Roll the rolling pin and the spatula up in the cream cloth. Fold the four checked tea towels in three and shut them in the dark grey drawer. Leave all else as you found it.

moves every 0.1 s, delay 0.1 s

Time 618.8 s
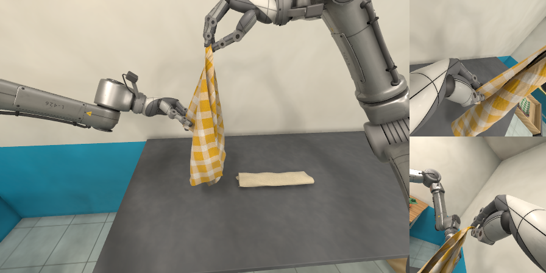C533 R506504365436576511425435513000t518546633i525561635m506562635r489556631e607546325 L488559368578547458458490410000t517456635i528446636m505444636r489449631e389505299 E495532

Rt502524489 Lt504469485e513487501
Rt502524488 Lt504469486e518483501
Rt502524488 Lt504469486e518483501
R500500499t502524488 L497498498502498503500t504469486
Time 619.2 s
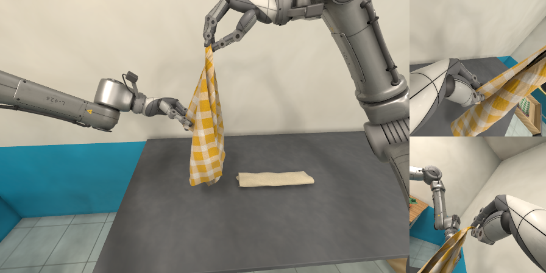C533 R506504365436576511425435513000t518546633i525561635m506562635r489556631e607545325 L488558368578547458458490410000t517456635i528446636m505444636r489449631e393500298 E495532

R500501500500501499500t502524489 L493497497504496505500t504469486e495495493
R499502500t502524489 L489496497505495506500t504469486e491498491
R498502499t502524489 L487496497505495507500t504469486e493495489
R499503500500501499500t502524489e501500499 L487496497505495507500t504469486e496492489
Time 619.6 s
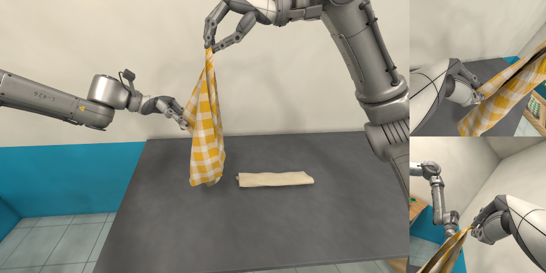C533 R506505365437577512424436513000t518546633i525561635m506562635r489556631e608545325 L485558368577554466464492407000t517456635i528446636m505444636r489449631e393496295 E495532

R501503501t502524488 L486495498506496507500t504469486
R501503501t502524488 L485495497506496507500t504469486
R501504501500501500500t502524488 L484494497505495506500t504469486
R500504501500501499500t502524489 L484495497505495506500t504469486
